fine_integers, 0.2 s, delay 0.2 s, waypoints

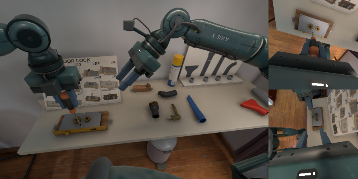R 398 -53 224, 0 69 -72, 100 0 0, 43. L 400 120 166, 0 0 -100, -8 -100 0, 25. Base. Head -14 41. Camera 110 -21 442, 73 -19 -66, -25 -97 0
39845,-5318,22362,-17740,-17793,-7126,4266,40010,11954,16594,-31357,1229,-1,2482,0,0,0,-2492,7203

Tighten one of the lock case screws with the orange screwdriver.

39941,-5239,22317,-17785,-17777,-7106,4266,39785,12070,16189,-27881,14451,11,17,-10,36,1,-2411,7201
